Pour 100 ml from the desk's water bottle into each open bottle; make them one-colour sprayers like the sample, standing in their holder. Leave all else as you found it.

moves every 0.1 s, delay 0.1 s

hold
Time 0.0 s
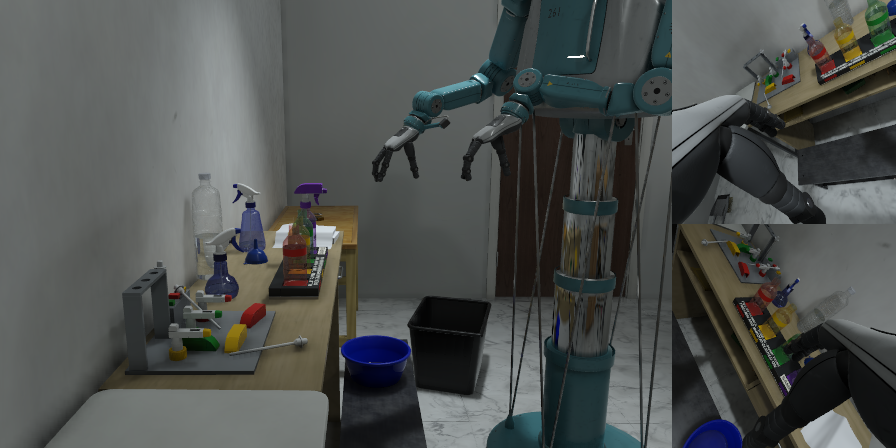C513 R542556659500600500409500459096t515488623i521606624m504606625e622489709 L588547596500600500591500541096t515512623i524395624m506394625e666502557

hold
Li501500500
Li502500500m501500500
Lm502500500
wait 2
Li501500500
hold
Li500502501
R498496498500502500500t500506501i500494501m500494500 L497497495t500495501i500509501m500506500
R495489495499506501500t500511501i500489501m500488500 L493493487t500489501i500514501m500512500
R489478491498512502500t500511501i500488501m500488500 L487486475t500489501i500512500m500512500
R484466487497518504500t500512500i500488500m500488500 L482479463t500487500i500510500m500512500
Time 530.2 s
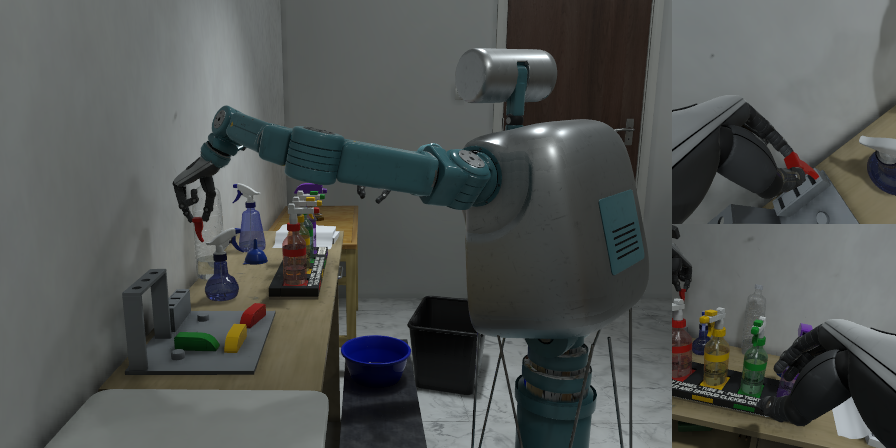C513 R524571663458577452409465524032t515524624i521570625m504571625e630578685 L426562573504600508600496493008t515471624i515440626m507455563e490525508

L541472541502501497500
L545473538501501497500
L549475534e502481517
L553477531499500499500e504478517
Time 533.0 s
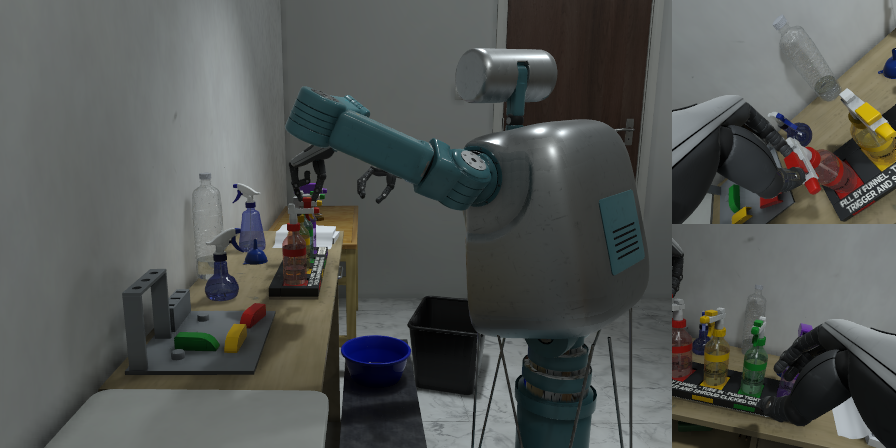C513 R524571663458577452409465524032t515524624i521570625m504571625e630578685 L481561599497600501600503497008t515471624i515440626m507455563e490512527

L500508500t501489497i502512496
L500504500t500496499i500504499
Lt500501500i500499500
L500501500t500501500i500499500
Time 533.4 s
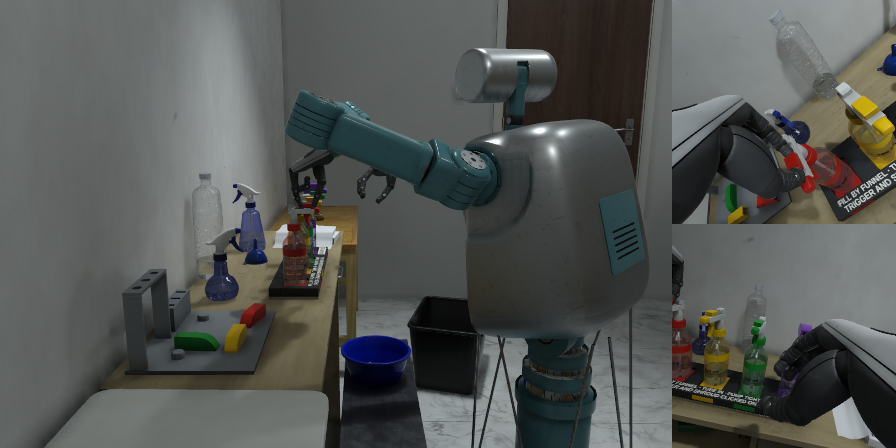C513 R524571663458577452409465524032t515524624i521570625m504571625e630578685 L481563599498600501600502496010t515472624i515438626m507455563e490513527

Lt500502500i500498500
Lt500503500i500498500
Lt500506500i500493499m500500502
Lt500506500
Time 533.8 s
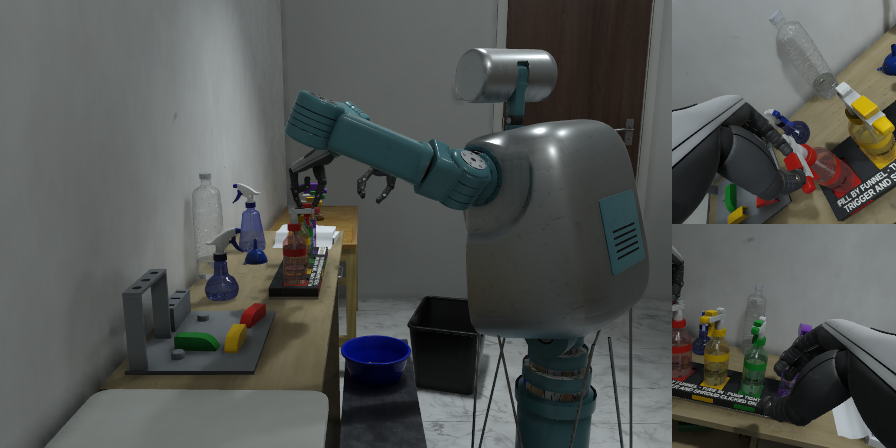C513 R524571663458577452409465524032t515524624i521570625m504571625e630578685 L481564599498600501600502496014t515475624i515435626m507455563e490513527

Lt500506501m500501507
Lm500500506
L500499500t500500501m499501509
L503494500t500493499i500504500m499500505
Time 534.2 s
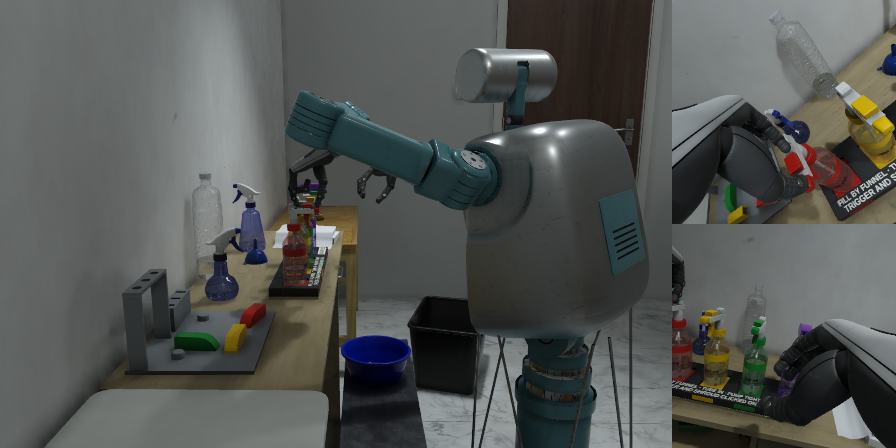C513 R524571663458577452409465524032t515524624i521570625m504571625e630578685 L481563599498600501600502496021t515479625i515431625m507456571e490513527

L508490500t501486497i501510498m500501500
L514491500t502483496i502515497m500500497e504491504
L516497499t500503501i500496501m500500502e504491504
L511500499i499491502m500500502
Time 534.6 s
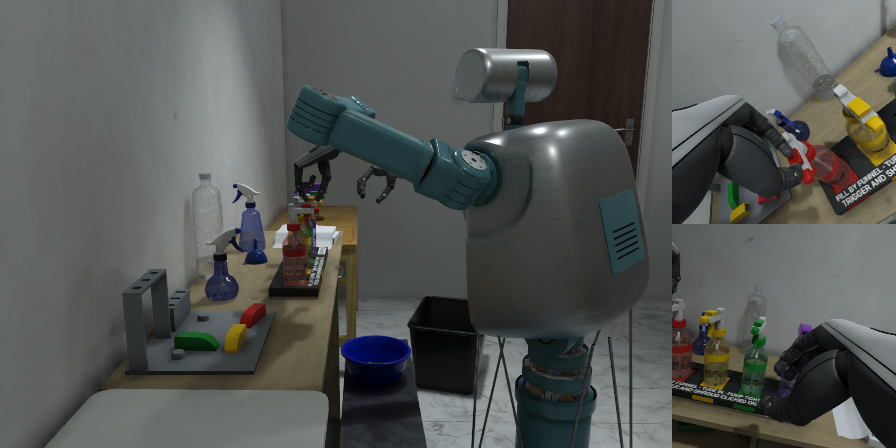C513 R524571663458577452409465524032t515524624i521570625m504571625e630578685 L486561599497600501600503497002t516465622i517441623m506457571e491510528

hold
Lm500500501
hold
hold
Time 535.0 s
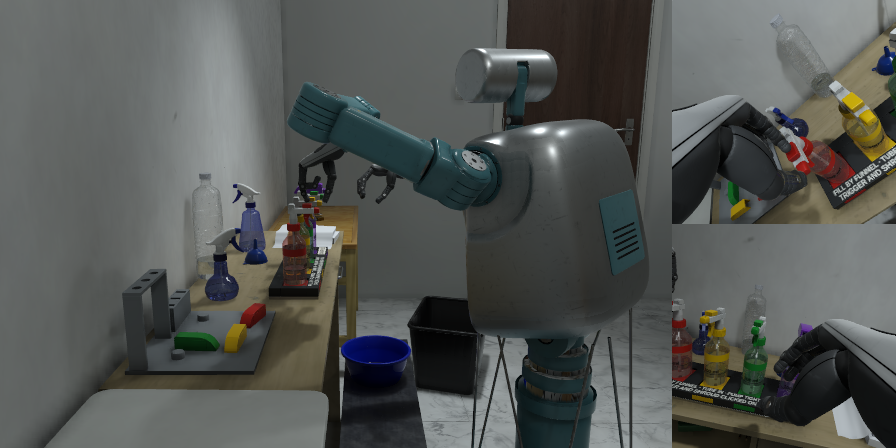C513 R524571663458577452409465524032t515524624i521570625m504571625e630578685 L487561599497600501600503496016t515475625i516431625m506457574e491509528

hold
hold
hold
hold
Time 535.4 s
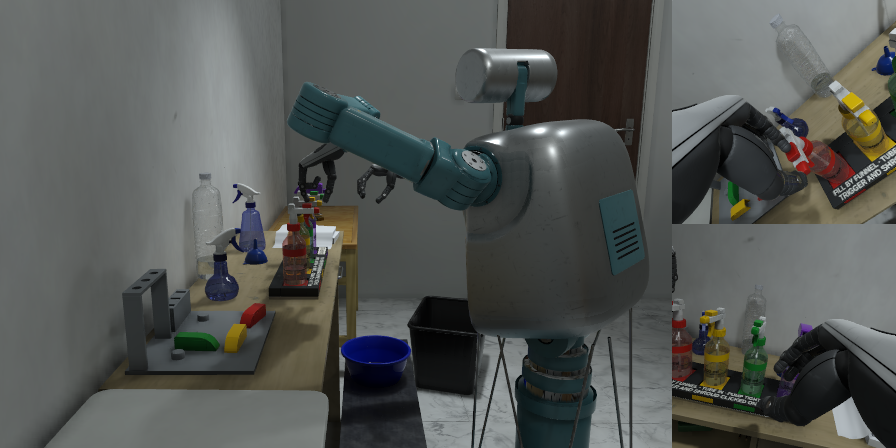C513 R524571663458577452409465524032t515524624i521570625m504571625e630578685 L487561599498600501600502496017t515475625i516431625m506457574e491509528

hold
hold
hold
hold
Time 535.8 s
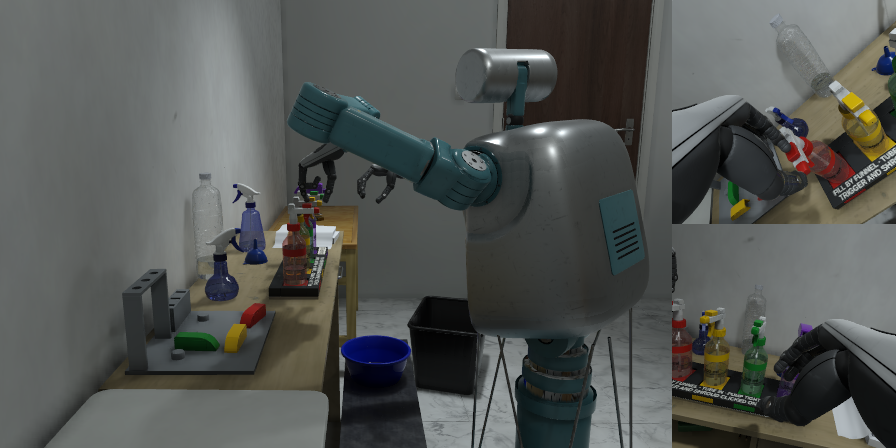C513 R524571663458577452409465524032t515524624i521570625m504571625e630578685 L487561599498600501600502496017t515475625i516431625m506457574e491509528

hold
hold
hold
hold
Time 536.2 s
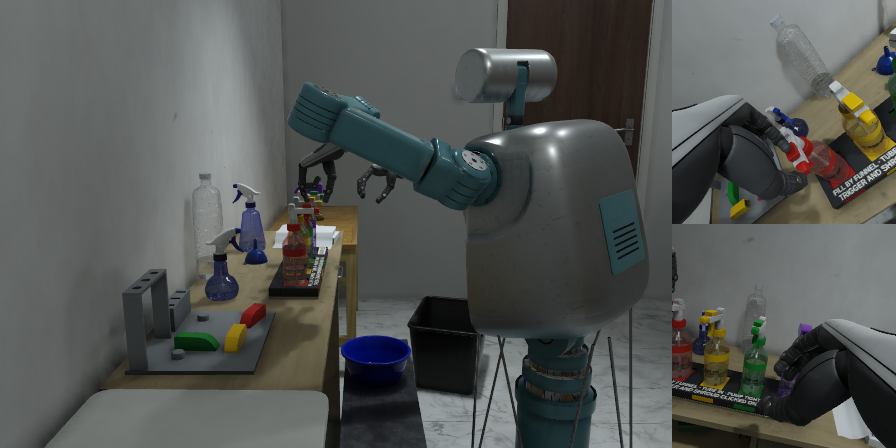C513 R524571663458577452409465524032t515524624i521570625m504571625e630578685 L487561599498600501600502496017t515475625i516431625m506457574e491509528

L500503500
L500507500
L500510500
L500512500499500500500
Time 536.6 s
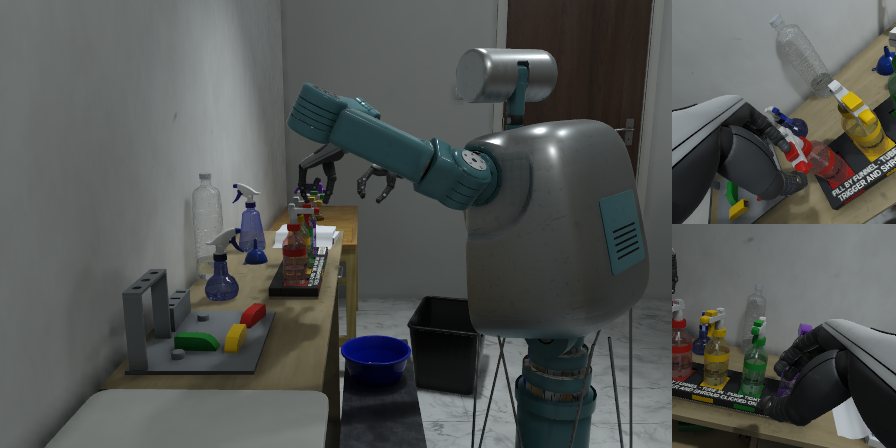C513 R524571663458577452409465524032t515524624i521570625m504571625e630578685 L487561600497600502600504497016t515475625i516432625m506457574e491510528

L500514499
L500516499i499497501
L500516499
L500514500i499494503
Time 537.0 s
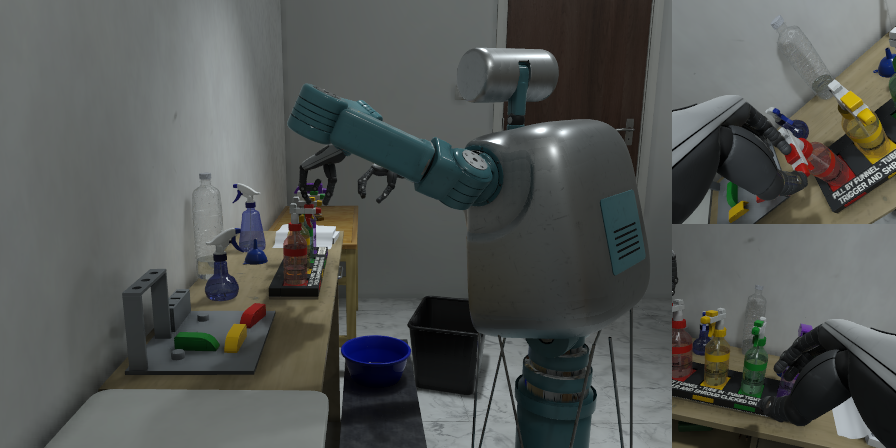C513 R524571663458577452409465524032t515524624i521570625m504571625e630578684 L487562600494600502600506497014t515476625i515436623m506457574e491510529

L500509499i499492503
L499504499i499491503
L499500499i499492502
L500496499i500494502
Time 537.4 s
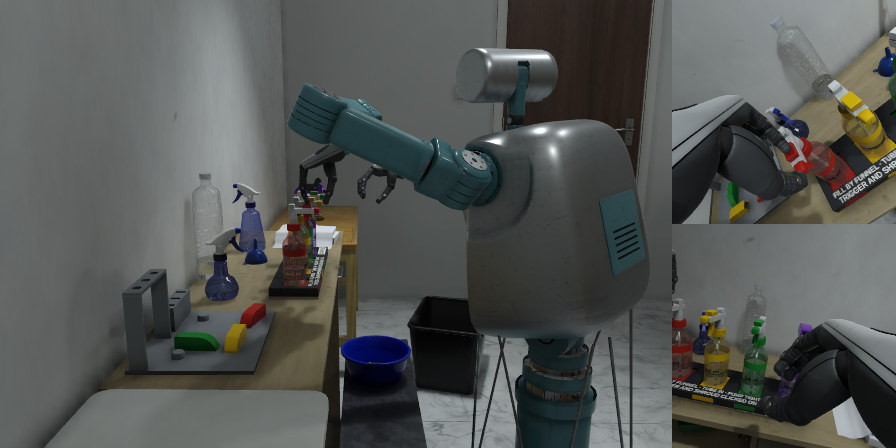C513 R524571663458577452409465524032t515524624i521570625m504571625e630578685 L487561599496600501600504497017t515476625i515431626m506457574e491510529

L500496500i500494501
L500497500i500500499
Li500504499
Li500504499
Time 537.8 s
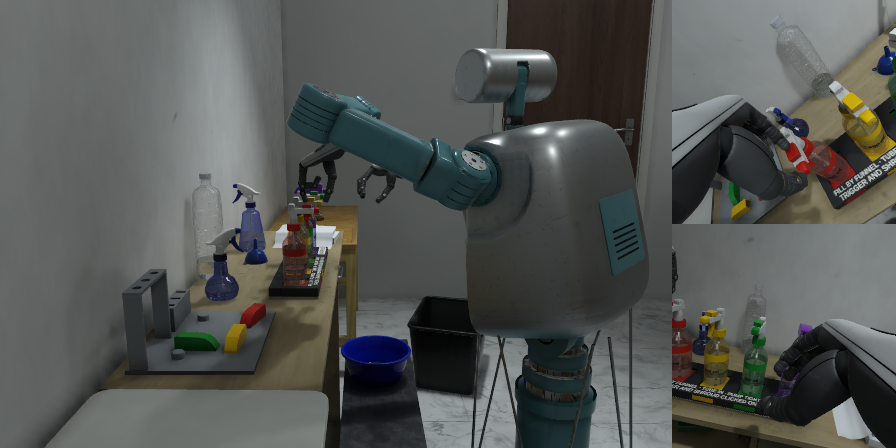C513 R524571663458577452409465524032t515524624i521570625m504571625e630578685 L487560599497600500600503496018t515476625i515428626m506457574e491509528

hold
hold
Li500501500
hold
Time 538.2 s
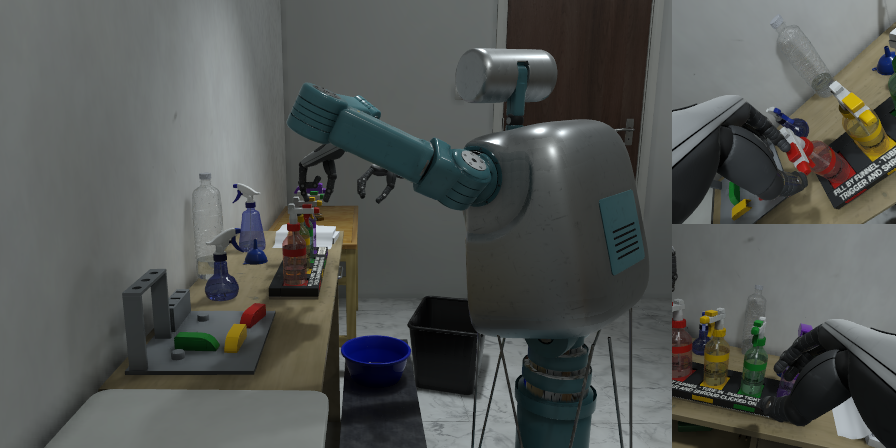C513 R524571663458577452409465524032t515524624i521570625m504571625e630578685 L487560599497600501600503497017t515476625i515430626m506457574e491509528

hold
hold
hold
hold
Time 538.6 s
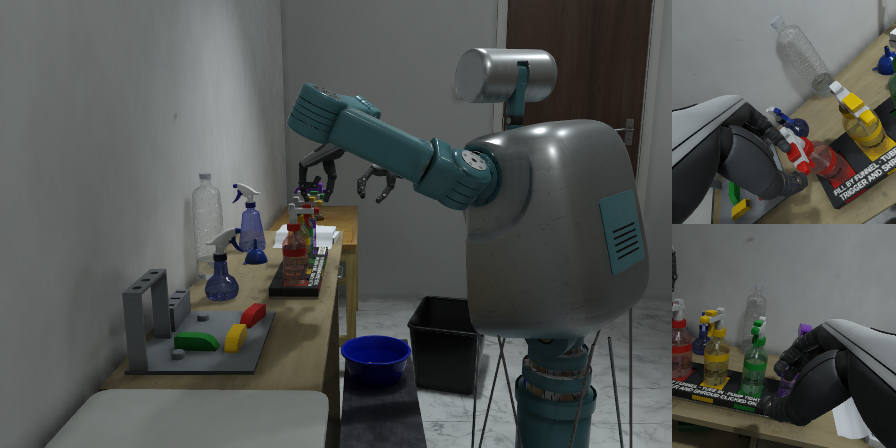C513 R524571663458577452409465524032t515524624i521570625m504571625e630578685 L487560599497600500600503497017t515476625i515430626m506457574e491509528

hold
hold
hold
hold
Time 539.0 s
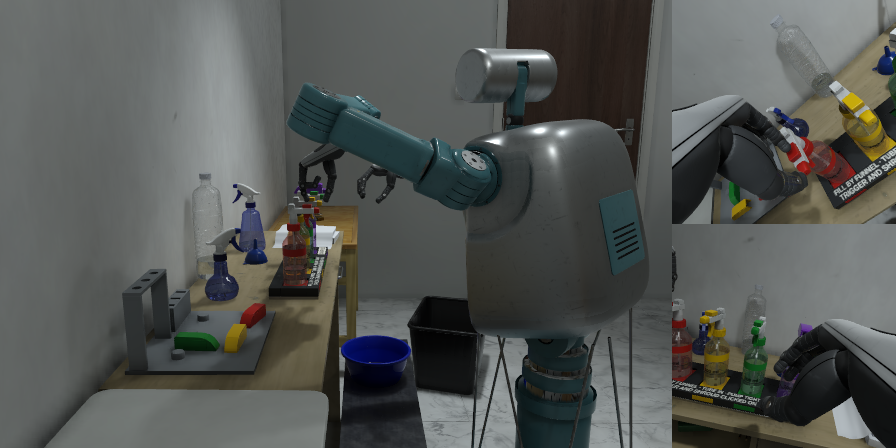C513 R524571663458577452409465524032t515524624i521570625m504571625e630578685 L487560599497600500600503497017t515476625i515430626m506457574e491509528

hold
hold
hold
hold
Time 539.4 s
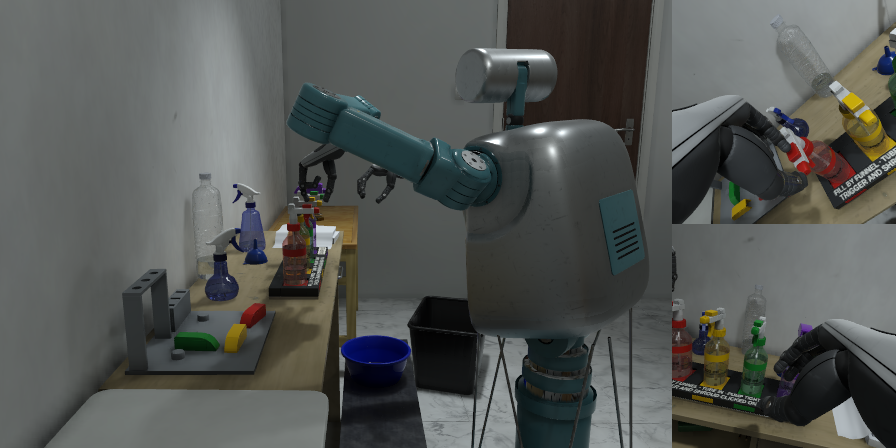C513 R524571663458577452409465524032t515524624i521570625m504571625e630578685 L487560599497600500600503497017t515476625i515430626m506457574e491509528

L500494500
L500487500
L500480500
L500476500
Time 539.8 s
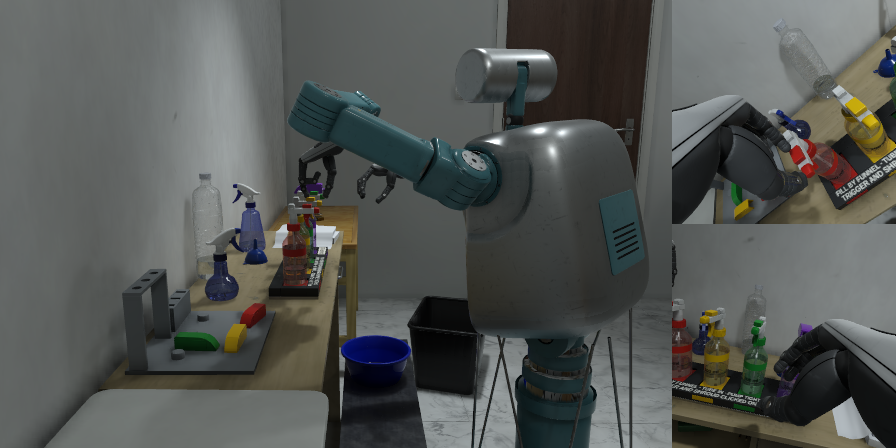C513 R524571663458577452409465524032t515524624i521570625m504571625e630578685 L487556599497600500600503497017t515476625i515430626m506457574e492508528

L500478500e506489498
L500484500
L500492500
hold
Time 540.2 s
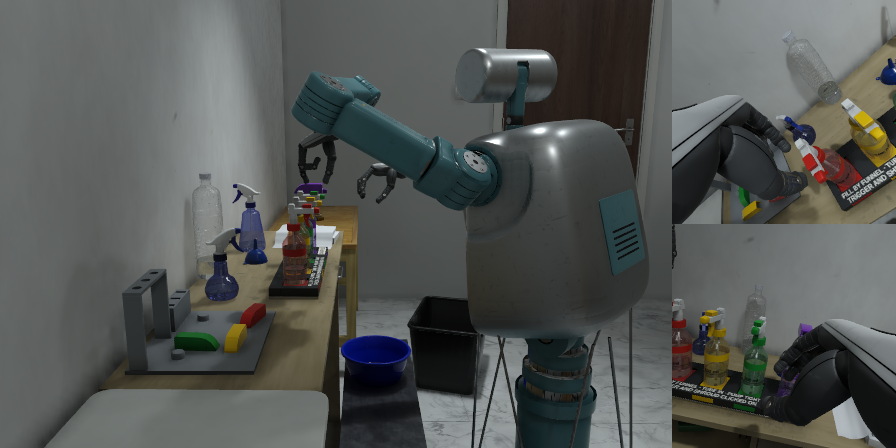C513 R524571663458577452409465524032t515524624i521570625m504571625e630578685 L487549599497600500600503497017t515476625i515430626m506457574e494505528

hold
hold
hold
Lt500502500i500497500m500500502
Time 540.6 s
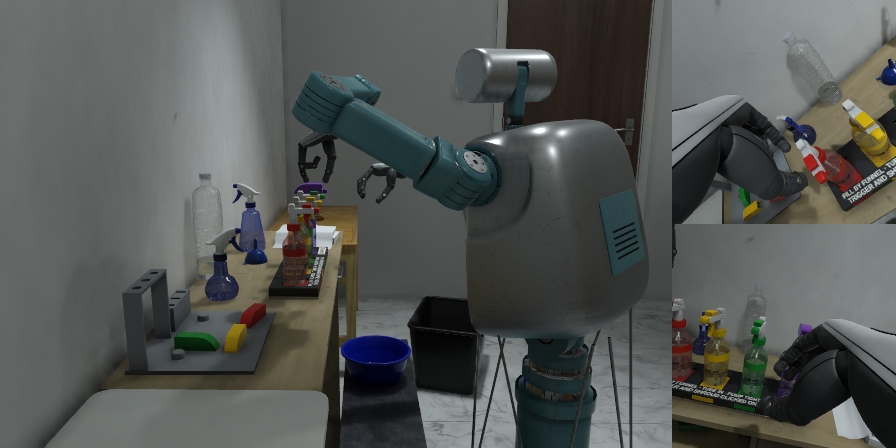C513 R524571663458577452409465524032t515524624i521570625m504571625e630578685 L487549599497600500600503497017t515476625i515430626m506457574e494505528

Lt500512501i502489501m499498516
Lt500525501i504476501m498479540
Lt500529499i505471499m499450546
Lt501522498i506478498m501441532
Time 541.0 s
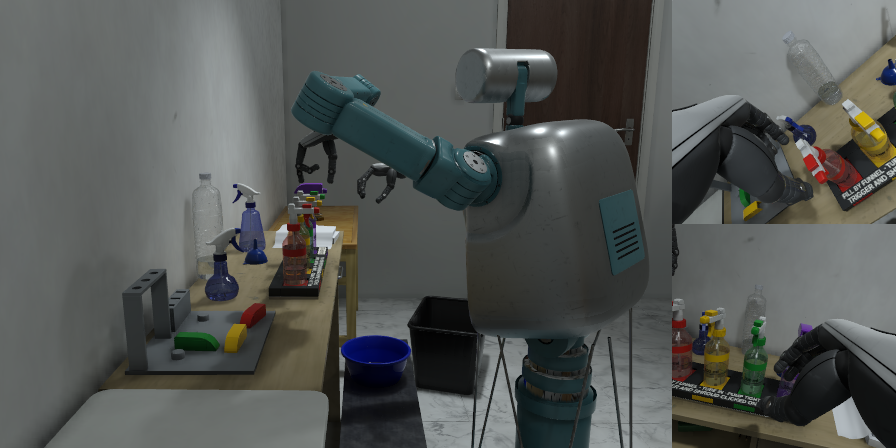C513 R524571663458577452409465524032t515524624i521570625m504571625e630578685 L487549599497600500600503497059t515497626i519407627m504439614e494505528

Lt500515497i505489498m502456512
Li503494498
Lm501493500
hold
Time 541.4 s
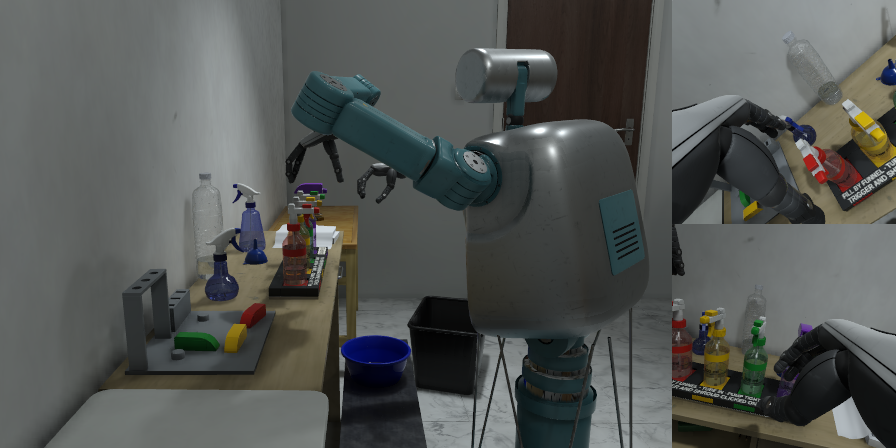C513 R524571663458577452409465524032t515524624i521570625m504571625e630578685 L487549599497600500600503497096t515512623i523397625m506395626e494505528

hold
hold
hold
hold
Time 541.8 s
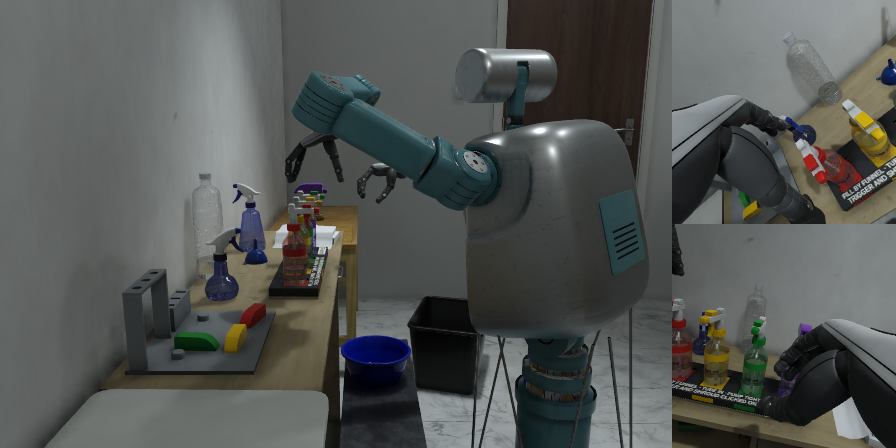C513 R524571663458577452409465524032t515524624i521570625m504571625e630578685 L487549599497600500600503497096t515512623i523398625m507394626e494505528

hold
hold
hold
hold
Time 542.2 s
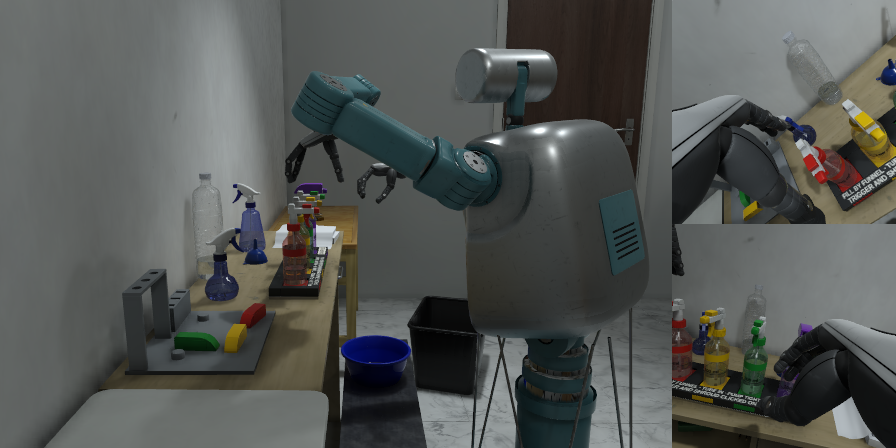C513 R524571663458577452409465524032t515524624i521570625m504571625e630578685 L487549599497600500600503497096t515512623i523398625m507394626e494505528

hold
hold
hold
hold
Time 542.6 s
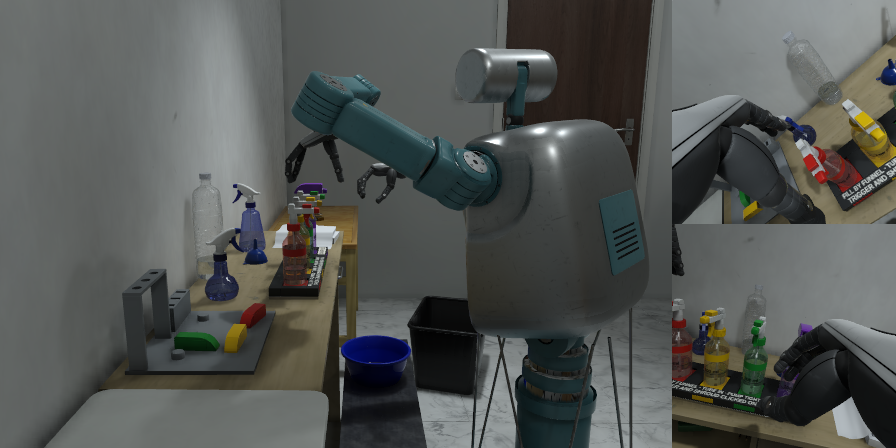C513 R524571663458577452409465524032t515524624i521570625m504571625e630578685 L487549599497600500600503497096t515512623i523398625m507394626e494505528

hold
hold
hold
hold
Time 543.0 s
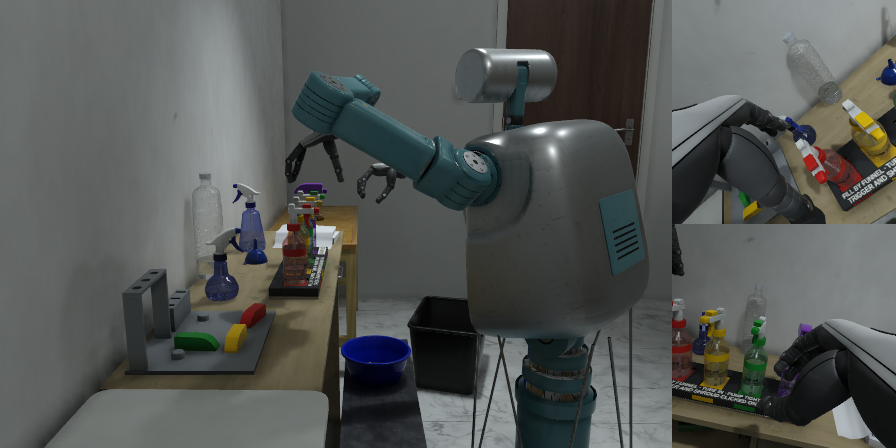C513 R524571663458577452409465524032t515524624i521570625m504571625e630578685 L487549599497600500600503497096t515512623i523398625m507394626e494505528

hold
hold
hold
hold
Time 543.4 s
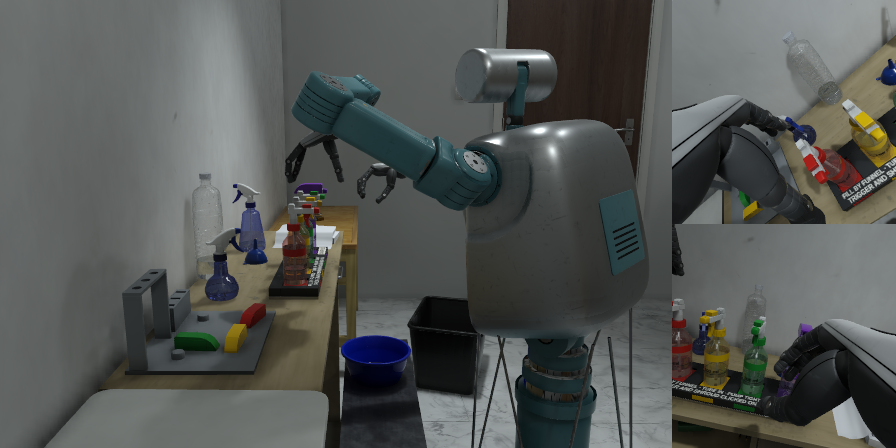C513 R524571663458577452409465524032t515524624i521570625m504571625e630578685 L487549599497600500600503497096t515512623i523398625m507394626e494505528

hold
hold
hold
hold
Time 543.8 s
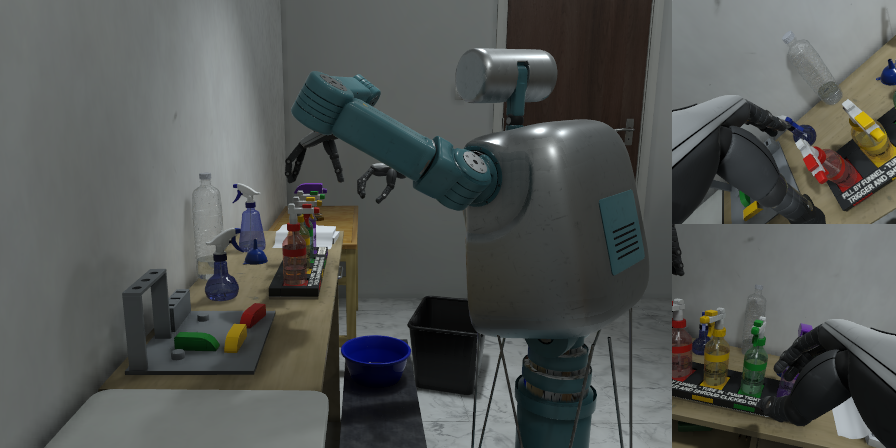C513 R524571663458577452409465524032t515524624i521570625m504571625e630578685 L487549599497600500600503497096t515512623i523398625m507394626e494505528

hold
hold
hold
hold
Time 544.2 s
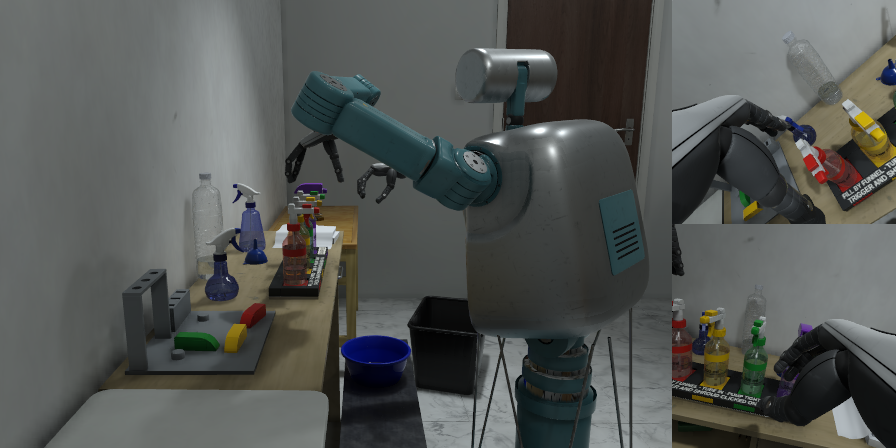C513 R524571663458577452409465524032t515524624i521570625m504571625e630578685 L487549599497600500600503497096t515512623i523398625m507394626e494505528

hold
hold
hold
L495502497498502498500t500492501i501501500m500503499
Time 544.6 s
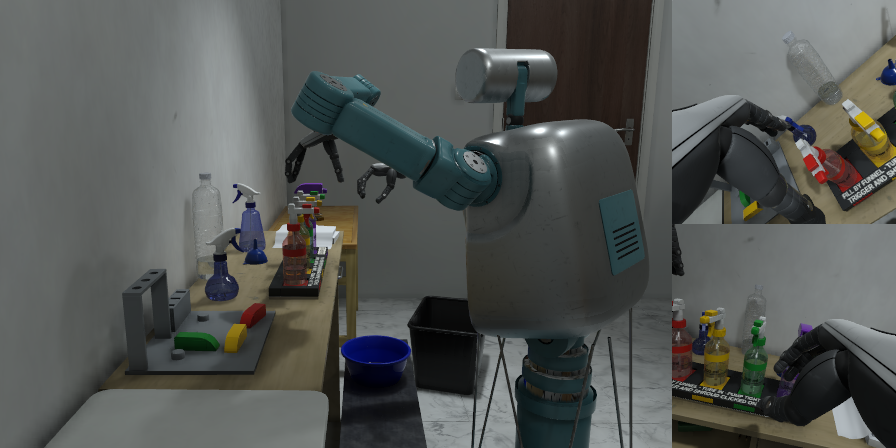C513 R524571663458577452409465524032t515524624i521570625m504571625e630578685 L487549599497600500600503497096t515512623i523398625m507394626e494505528

L489505492496505495500t500486502i501507500m500509500
L480510485494510492500t500484501i501509500m500511500
L473514479492514489500t500487500i500507499m500512500
L464519472490519485500t500489500i500508499m500512500
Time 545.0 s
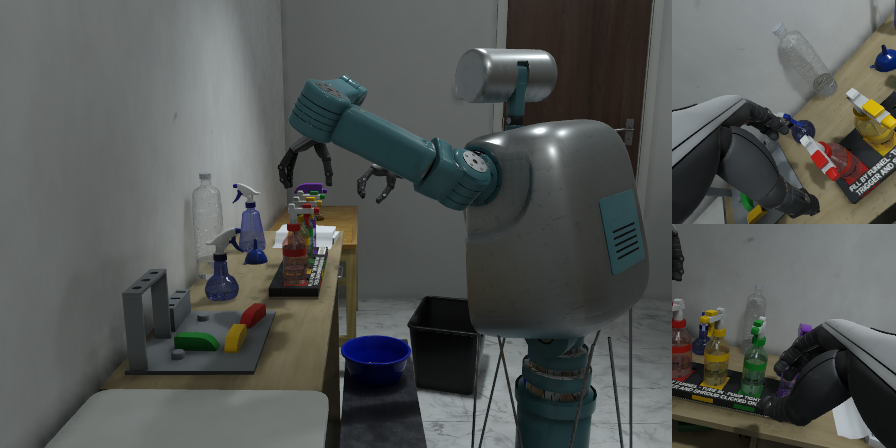C513 R524571663458577452409465524032t515524624i521570625m504571625e630578685 L480552593508599492598491484074t515495625i524408626m507405625e492511520

L458522466490524483500t500488500i500510500m500512500
L455525461493528483500t500486500i500511500m500512500e499528467
L455526459496529484500i500511500m500512500e501524472
L457526458500531486500t500498500i500511500m500511500
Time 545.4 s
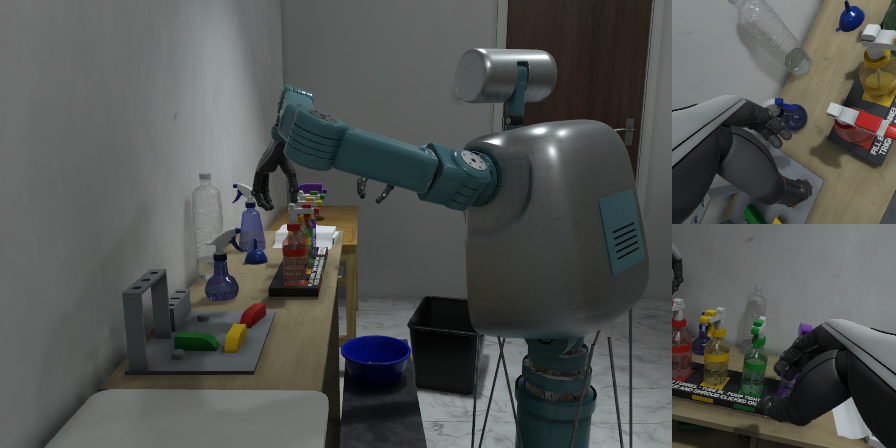C513 R524571663458577452409465524032t515524624i521570625m504571625e630578685 L463562577526593476581465452046t515481625i524420626m507420625e491522508

L459528457503532488500t500498500i500505500m500505500
L461528455507532491500t500502500i500501500m500501500
L464528454511531495500t500495499i500502499m500502499
L467529452514531500500t500499500i500503500m500502500
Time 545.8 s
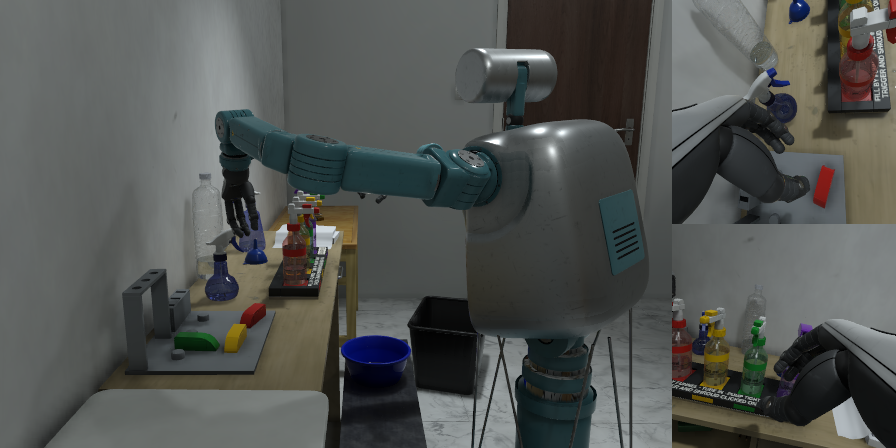C513 R524571663458577452409465524032t515524624i521570625m504571625e630578685 L448574558528592473546463419040t515480624i524425625m507425625e492532500

L470530450516530504500t500497500i500503500m500502500
L475531448517528509500t501492498i499505499m500504499
L479532447517526515500t500500501i500500499m500501500
L483532446515523520500t500502500i500499500
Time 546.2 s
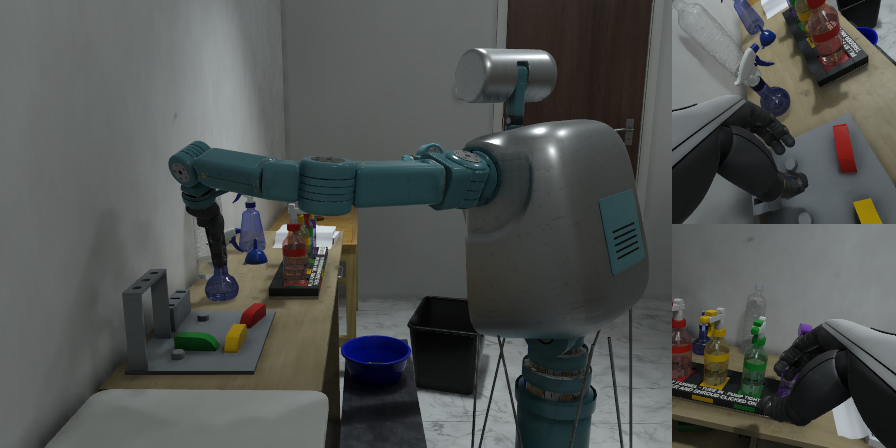C513 R524571663458577452409465524032t515524624i521570625m504571625e630578685 L437587536508599489512488402030t516474624i523430625m507429625e498540490

L486531449512519524500
L490528456508514524500m500499500
L494523465505510521500e521513478
L496516476502507515500e515510486
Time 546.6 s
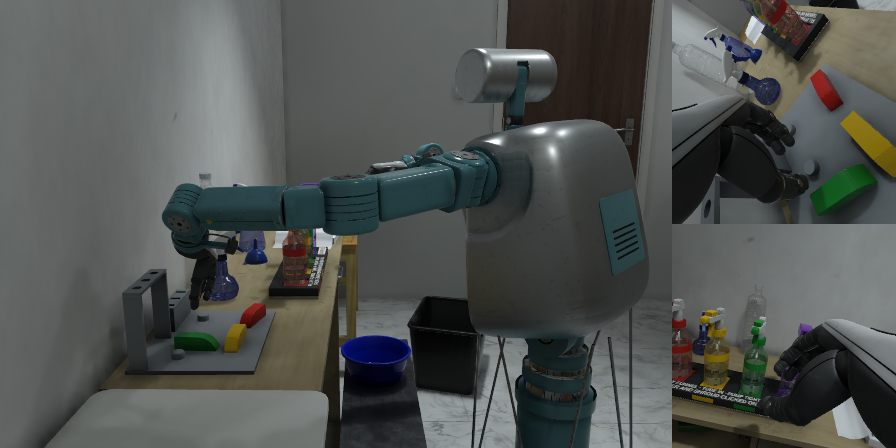C513 R524571663458577452409465524032t515524624i521570625m504571625e630578685 L432598518475597503492501400036t515479624i524428625m507428625e507545479

L497510486500504510500e511508492
L499504493500502505500
hold
hold
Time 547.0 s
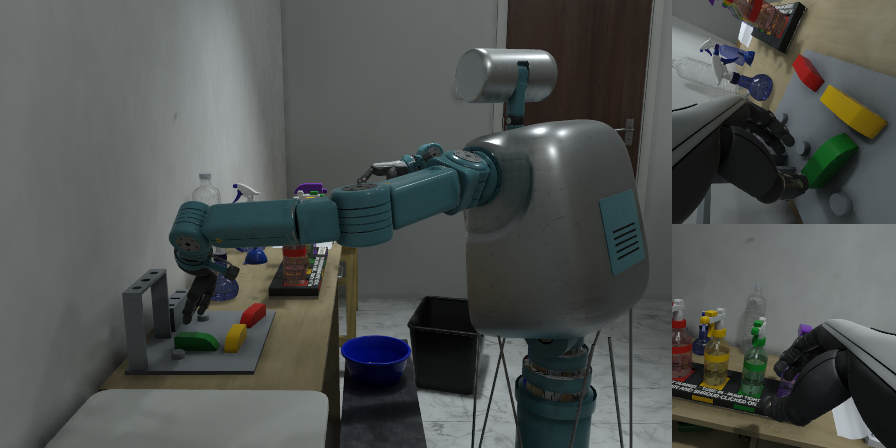C513 R524571663458577452409465524032t515524624i521570625m504571625e630578685 L431601514466594504488500401036t515479624i524428625m507428625e510547477

hold
L500500500
hold
hold
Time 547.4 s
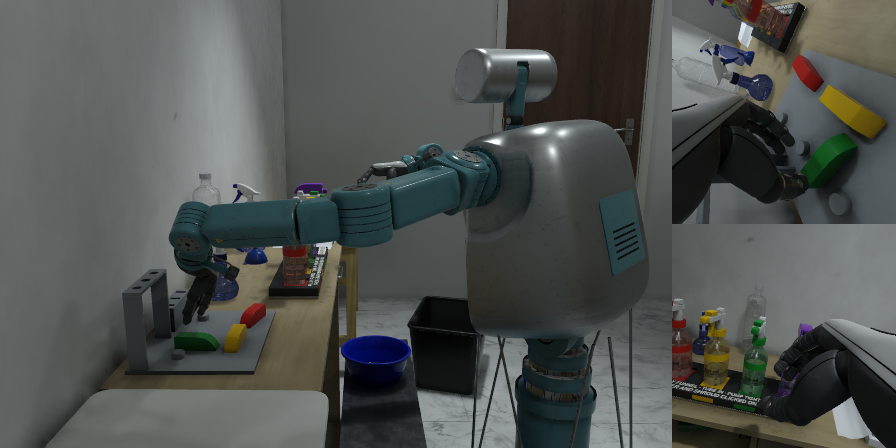C513 R524571663458577452409465524032t515524624i521570625m504571625e630578685 L431601514466594504488500401036t515479624i524428625m507428625e510547477

hold
hold
hold
hold
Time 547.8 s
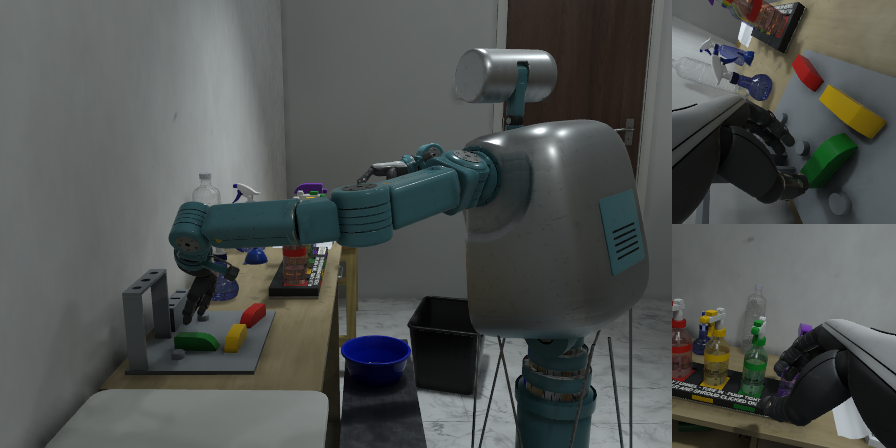C513 R524571663458577452409465524032t515524624i521570625m504571625e630578685 L431601514466594504488500401036t515479624i524428625m507428625e510547477

hold
hold
hold
hold
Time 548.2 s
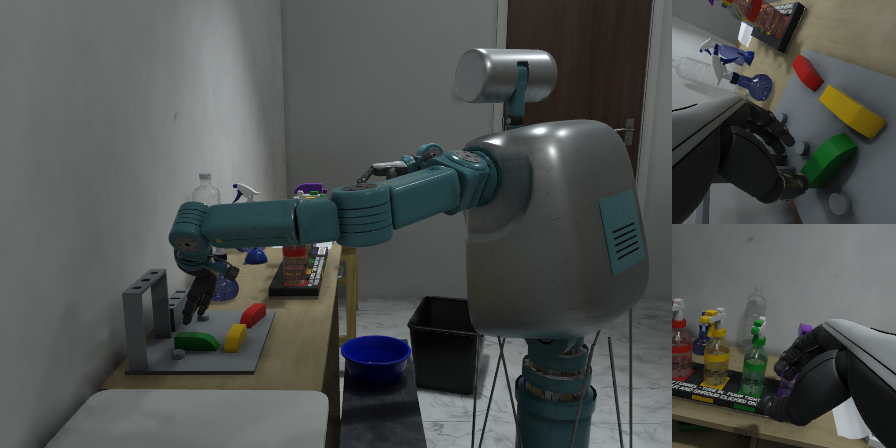C513 R524571663458577452409465524032t515524624i521570625m504571625e630578685 L431601514466594504488500401036t515479624i524428625m507428625e510547477

hold
hold
hold
hold
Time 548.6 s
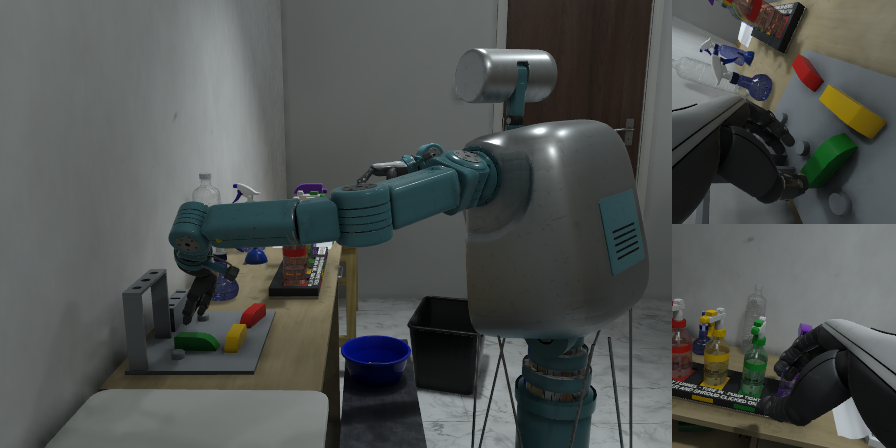C513 R524571663458577452409465524032t515524624i521570625m504571625e630578685 L431601514466594504488500401036t515479624i524428625m507428625e510547477

hold
hold
hold
hold
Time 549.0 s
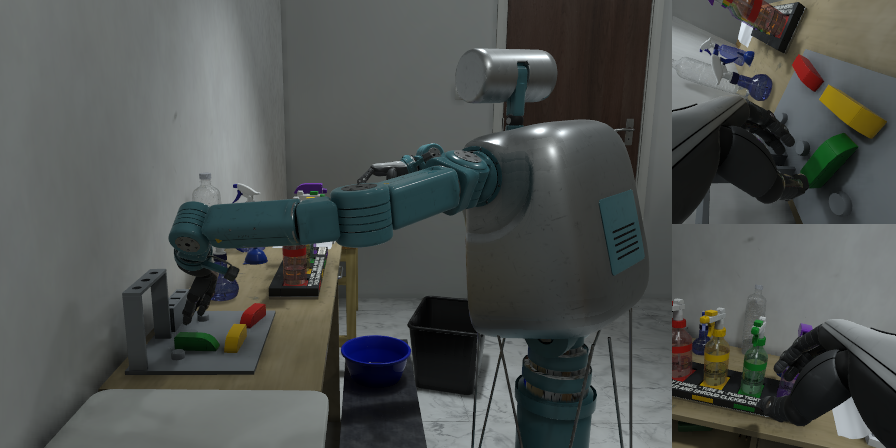C513 R524571663458577452409465524032t515524624i521570625m504571625e630578685 L431601514466594504488500401036t515479624i524428625m507428625e510547477

hold
hold
hold
hold
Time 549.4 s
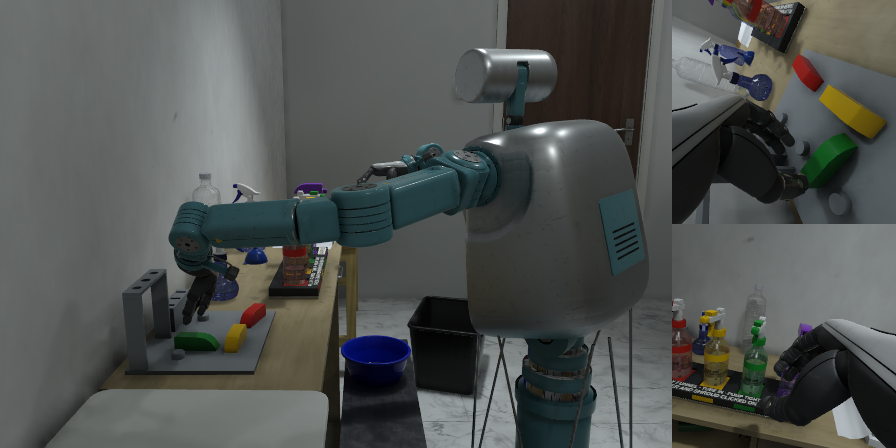C513 R524571663458577452409465524032t515524624i521570625m504571625e630578685 L431601514466594504488500401036t515479624i524428625m507428625e510547477

hold
hold
hold
hold
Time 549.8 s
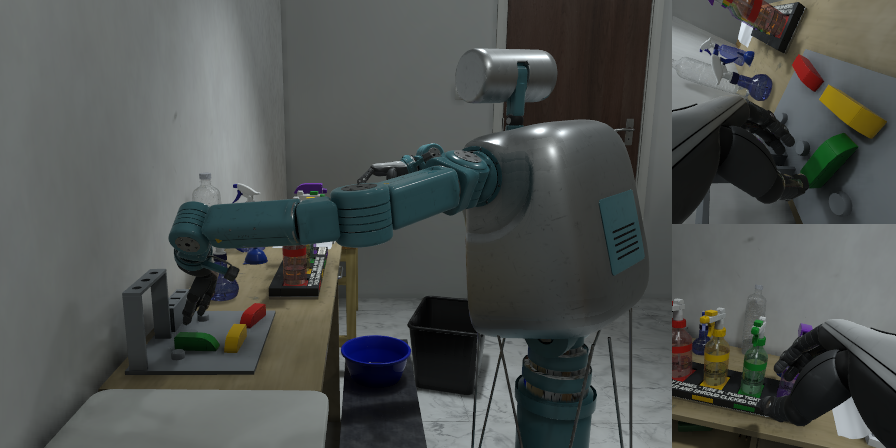C513 R524571663458577452409465524032t515524624i521570625m504571625e630578685 L431601514466594504488500401036t515479624i524428625m507428625e510547477

hold
hold
hold
hold
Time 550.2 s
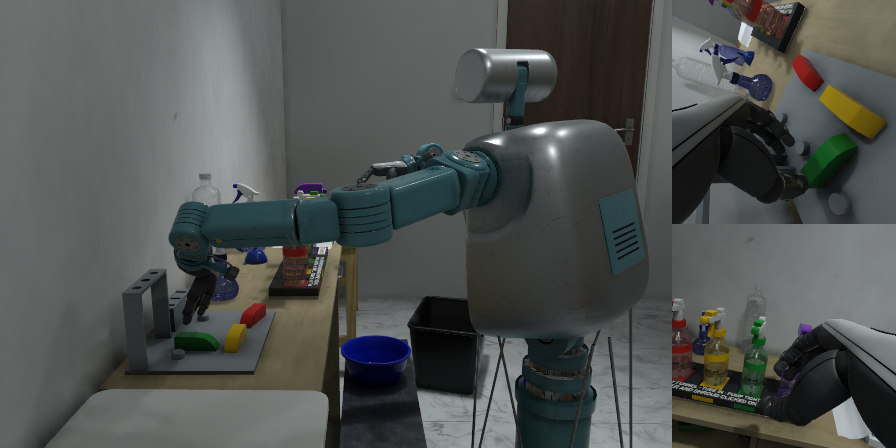C513 R524571663458577452409465524032t515524624i521570625m504571625e630578685 L431601514466594504488500401036t515479624i524428625m507428625e510547477

hold
hold
hold
hold
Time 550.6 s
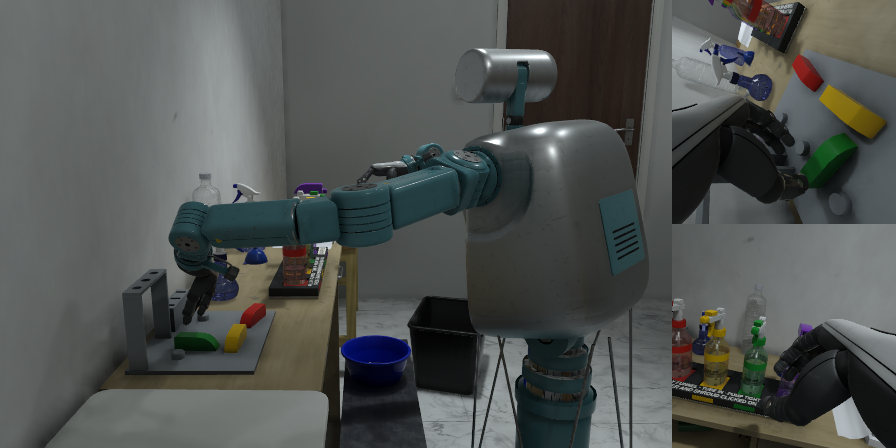C513 R524571663458577452409465524032t515524624i521570625m504571625e630578685 L431601514466594504488500401036t515479624i524428625m507428625e510547477

hold
hold
hold
hold
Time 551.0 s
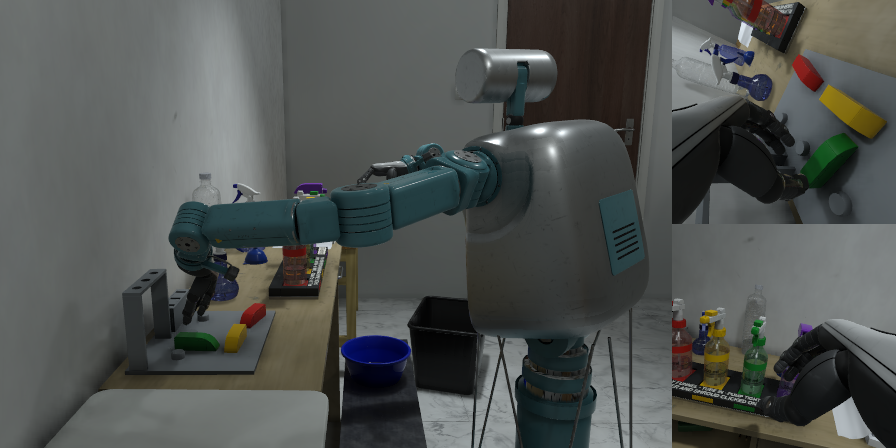C513 R524571663458577452409465524032t515524624i521570625m504571625e630578685 L431601514466594504488500401036t515479624i524428625m507428625e510547477

hold
hold
hold
hold
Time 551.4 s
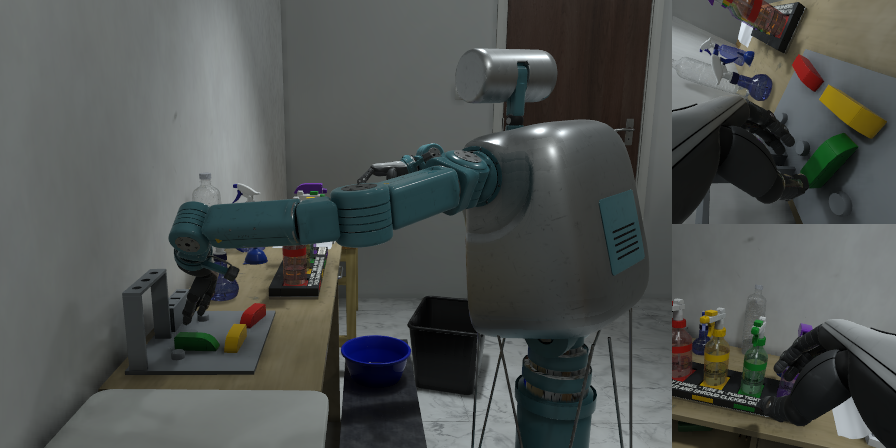C513 R524571663458577452409465524032t515524624i521570625m504571625e630578685 L431601514466594504488500401036t515479624i524428625m507428625e510547477

hold
hold
hold
hold
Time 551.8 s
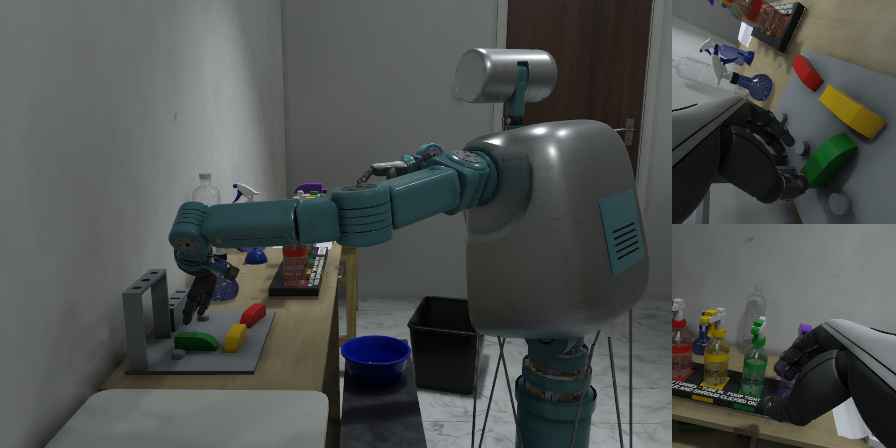C513 R524571663458577452409465524032t515524624i521570625m504571625e630578685 L431601514466594504488500401036t515479624i524428625m507428625e510547477

hold
hold
hold
hold
